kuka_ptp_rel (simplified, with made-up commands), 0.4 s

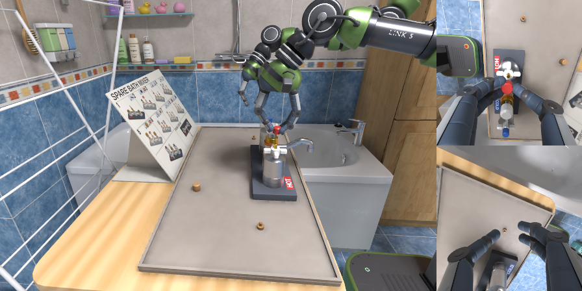R joints 13 24 67 29 -61 132, 660 -308 143, 0 0 -100, -88 -47 0, 29, tips 0 -24 146, 12 23 147, -12 23 146. L joints -17 15 87 -10 -63 -164, 612 81 189, 0 0 -100, 100 -4 0, 11, tips 0 13 145, 12 -14 147, -12 -15 147. Torso joints 791. Base. Camera 686 650 406, 11 -90 -43, -99 -11 -3

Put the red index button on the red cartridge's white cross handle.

L: PTP_REL {A1 0.85, A2 0.33, A3 -2.39, A4 1.07, A5 1.41, A6 -0.56}
L: GRIP(0.0)
